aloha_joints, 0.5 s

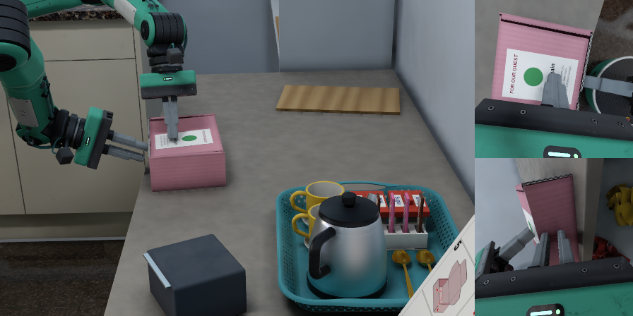R joints 108 3 -130 117 -160 79 41, 585 53 854, 90 20 -38, -37 -8 -93, 14. L joints 100 34 -102 92 106 -60 -23, 649 75 886, 10 -39 -91, -98 -21 -2, 0. Torso joints 510. Base. Camera 943 -1330 1460, -11 91 -41, 99 10 -3
[1.737, 0.588, -1.783, 1.614, 1.846, -1.050, -0.403, 0.00, 1.886, 0.058, -2.263, 2.042, -2.790, 1.374, 0.717, 0.13, 0.510, 0.000, 0.000, 0.000]

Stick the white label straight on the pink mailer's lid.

[1.789, 0.618, -1.780, 1.717, 1.858, -1.063, -0.333, 0.07, 1.920, 0.063, -2.236, 2.148, -2.747, 1.451, 0.733, 0.19, 0.510, 0.000, 0.000, 0.000]
